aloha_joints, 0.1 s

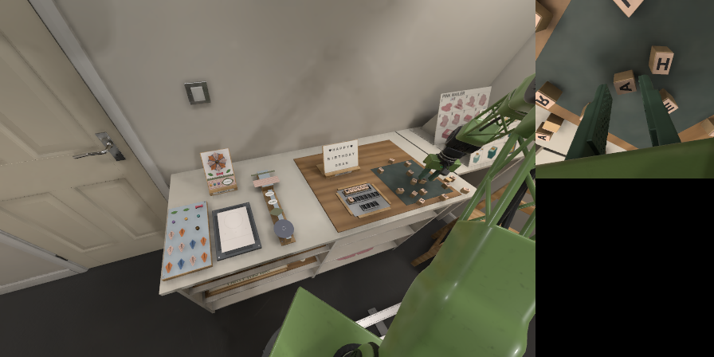R joints 8 46 92 3 39 -26, 935 -111 39, 6 2 -100, -29 96 0, 33. Torso joints 565. Base. Camera 7 236 687, 59 36 -73, 52 -85 0
[0.134, 0.801, 1.611, 0.044, 0.675, -0.458, 0.32, 0.565, 0.000, 0.000, 0.000]

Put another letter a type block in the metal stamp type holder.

[0.136, 0.808, 1.619, 0.059, 0.655, -0.474, 0.32, 0.565, 0.000, 0.000, 0.000]
